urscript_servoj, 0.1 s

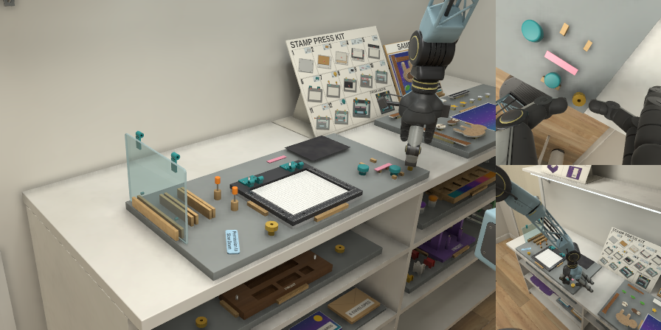R joints -5 37 -13 114 16 31 24, 651 -61 900, -1 1 -100, 72 -69 -1, 34, tips 0 -30 158, 30 122 159, 0 27 160, -30 125 157. Torso joints 540. Base. Camera -283 802 1439, 83 -37 -43, -39 -92 3
servoj([-0.0803, 0.6492, -0.2300, 1.9881, 0.2788, 0.5441, 0.4149])
rq_move(198)
set_thumb([0.000, -0.030, 0.158])
set_index([0.030, 0.122, 0.159])
set_middle([0.000, 0.027, 0.160])
set_ring([-0.030, 0.125, 0.157])
set_torso([0.540])
set_base([0.000, 0.000, 0.0000])

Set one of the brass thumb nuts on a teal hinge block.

servoj([-0.0735, 0.6660, -0.2224, 1.9902, 0.2810, 0.5160, 0.4032])
set_thumb([0.000, -0.031, 0.158])
set_index([0.030, 0.126, 0.156])
set_middle([0.000, 0.028, 0.160])
set_base([0.000, 0.000, -0.0002])
